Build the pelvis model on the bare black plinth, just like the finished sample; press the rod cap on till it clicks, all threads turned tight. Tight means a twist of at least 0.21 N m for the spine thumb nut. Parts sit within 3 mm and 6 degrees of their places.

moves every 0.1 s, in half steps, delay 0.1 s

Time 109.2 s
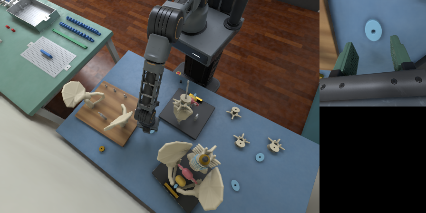C566 R474708309499600501598501478058e498595362

hold
R501500501
hold
R501514501500502500492
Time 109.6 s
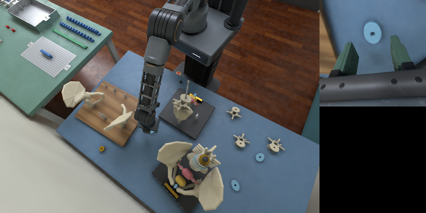C566 R474709309500600500597500476058e498597362

R503538505500506500500
R503552505
R501546501499502501500
R500532500
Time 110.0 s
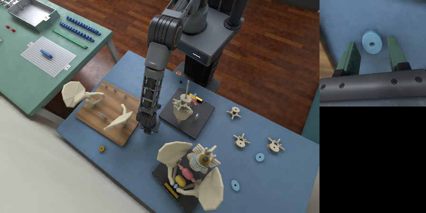C566 R474717310500600500597500474050e497603361

hold
hold
R500502500500500500460
R500502500500500500460
R500502500500500500460
